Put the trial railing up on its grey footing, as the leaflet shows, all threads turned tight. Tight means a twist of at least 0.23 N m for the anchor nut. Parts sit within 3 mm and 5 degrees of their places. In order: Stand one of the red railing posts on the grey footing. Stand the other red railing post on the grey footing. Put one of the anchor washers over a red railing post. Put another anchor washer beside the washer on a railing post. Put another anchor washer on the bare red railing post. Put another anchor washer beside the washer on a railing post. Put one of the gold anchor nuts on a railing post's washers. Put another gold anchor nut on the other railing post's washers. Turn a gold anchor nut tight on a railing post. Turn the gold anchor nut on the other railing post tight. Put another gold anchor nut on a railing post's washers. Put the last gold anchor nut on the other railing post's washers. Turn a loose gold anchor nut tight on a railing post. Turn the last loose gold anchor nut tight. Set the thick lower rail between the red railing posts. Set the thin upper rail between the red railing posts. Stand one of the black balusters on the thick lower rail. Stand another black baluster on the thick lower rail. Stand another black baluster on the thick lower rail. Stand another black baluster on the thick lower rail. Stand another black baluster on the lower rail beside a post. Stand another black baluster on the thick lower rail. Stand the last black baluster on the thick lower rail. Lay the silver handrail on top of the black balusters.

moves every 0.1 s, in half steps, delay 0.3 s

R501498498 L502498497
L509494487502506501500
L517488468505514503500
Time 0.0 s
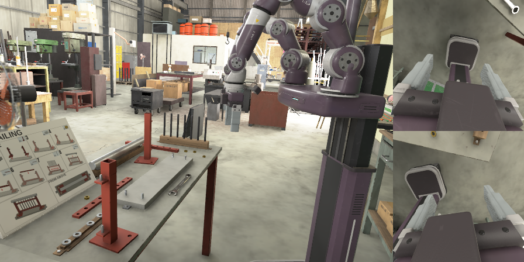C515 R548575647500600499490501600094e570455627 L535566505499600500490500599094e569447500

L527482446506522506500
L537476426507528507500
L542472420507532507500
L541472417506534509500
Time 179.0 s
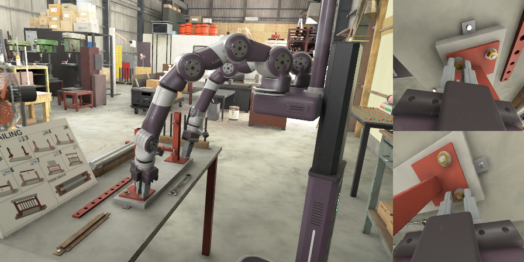C515 R492628601478596484548525584023e541514603 L457629489489596525421476557018e496512483

L502498501491590525500
L502498501489608531500
L502498501487610530500
L502498501487610530500
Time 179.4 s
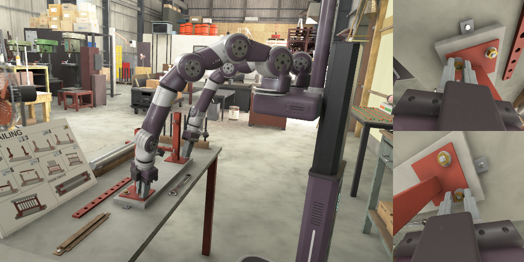C515 R492628601478596484547525584023e541514603 L457629489490596526432474568018e496513483

L502498501489610531500
L502498501489610531500
L503498499487610530500
L503498499487612530500
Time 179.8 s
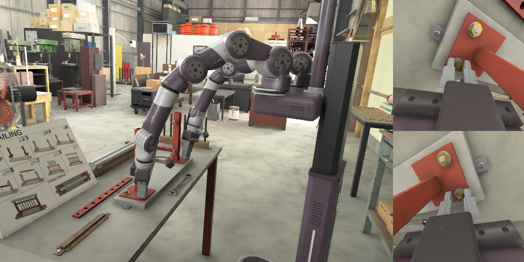C515 R492628601478596484548525584023e541514603 L457629489489596525512476596018e498514484

L503498499488604528510
L503498499492562519505
R503498499502492501500 L503498502498512503500
R503498499512452508500 L502496501505456489500
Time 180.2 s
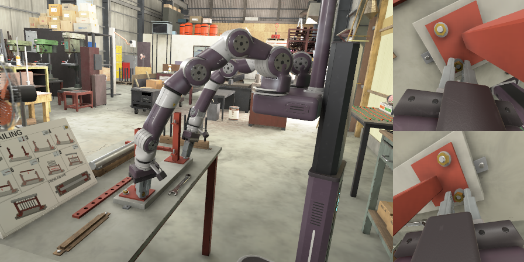C515 R492628601478596484548525584023e541514603 L457629489490596526585495553017e501516485

R504498501521410516500 L502498501509410475500
R503498502524392518500 L503498499512390472500
R502498501527390518500 L504498501512388472500
R503498499525390519500 L502496501513388470500
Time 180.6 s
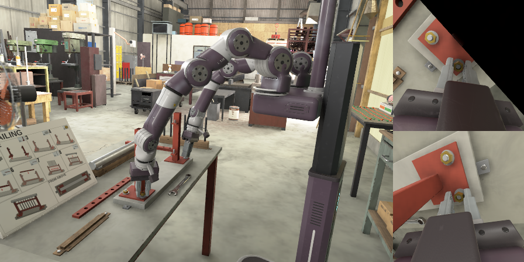C515 R492628601478596484533523592023e541514602 L457629489489596526591499542022e502516485

R503498499525390519500 L502496501513390470500
R503498502527388521500 L503498499511390469500
R503496502525390519500e498500499 L504498501511390469500e496500499
R503496499527390518500 L503498502512388472500e489494498
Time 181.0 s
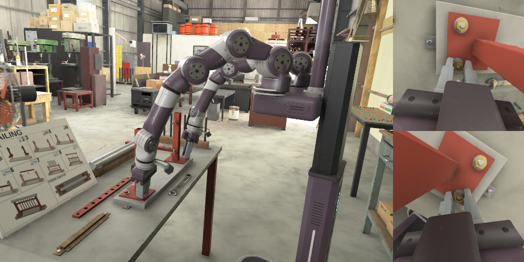C515 R492628601478596483451504587023e542515602 L457629489489596526526478594022e499515484

R503498499525398517492 L502496501511398473492
R502498501514436512500 L503496499507436483500
R504498501504478505500 L503498499503478495500
L502498501
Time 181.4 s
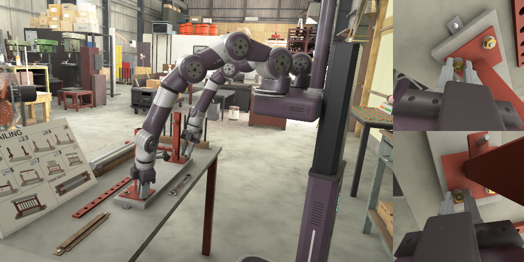C515 R492628601478596483406483529023e542515602 L457629489490596525451473583022e497513484

hold
R503498499500500500496
R503498499498508499500 L502496501499508502500
R503498499488548492500 L502496501494548513500
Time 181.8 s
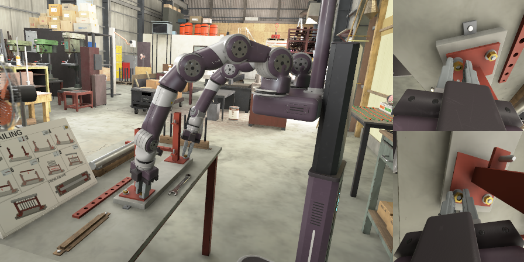C515 R492628601478596483404476488018e543515602 L457629489489596526420476556022e496513483

R503498499478590486500 L502496501491590525500
R503498499476608482500 L502496501489610531500
R503498499475610481500 L502498501489612531500
R504500501472612481500 L502498501487612530500
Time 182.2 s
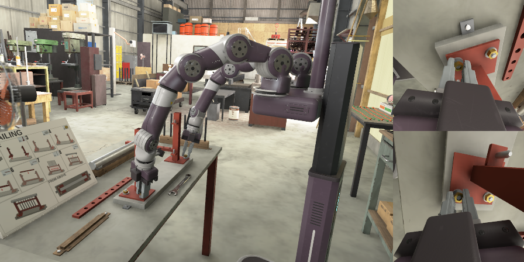C515 R492628601478596483402478505017e542515602 L457629489490596525431475568018e496513483

R504500501473610482500 L502498501487608530500
R504500501473612482500 L502498501489610531500
R504500501473610482500 L503498499489610531500
R504498501472610481500 L503498499487610530500
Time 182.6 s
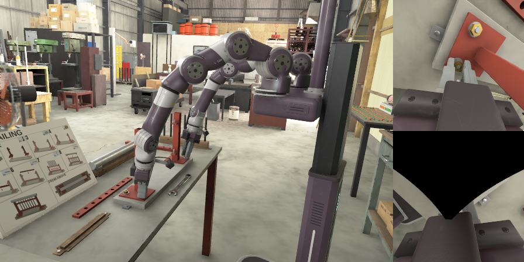C515 R492628601478596484439499579017e541515602 L457629489490596526512476596018e498514484

R503498499473602482510 L503498499488602528510
R503498499483562489505 L503498499493562517505
R503498499495522497500 L503498499497522508500
hold
